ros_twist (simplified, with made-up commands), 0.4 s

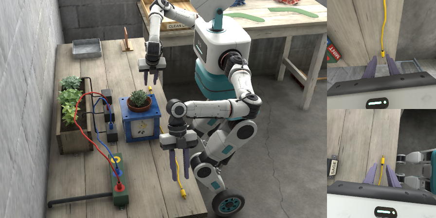R 403 7 72, 0 -38 -93, -100 4 -2, 35. L 415 675 72, 1 39 -92, -100 -6 -3, 35. Base. Camera 690 1606 1084, -18 -79 -59, -98 21 1

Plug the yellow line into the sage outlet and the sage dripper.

right_twist: {linear: {x: -0.008, y: -0.017, z: -0.029}, angular: {x: -0.07, y: 0.04, z: 0.05}}
right_gripper: {position: 0.035}
left_twist: {linear: {x: -0.007, y: 0.011, z: -0.028}, angular: {x: 0.08, y: 0.06, z: -0.05}}
left_gripper: {position: 0.035}
cmd_vel: {linear: {x: 0.000, y: 0.000}, angular: {z: 0.000}}
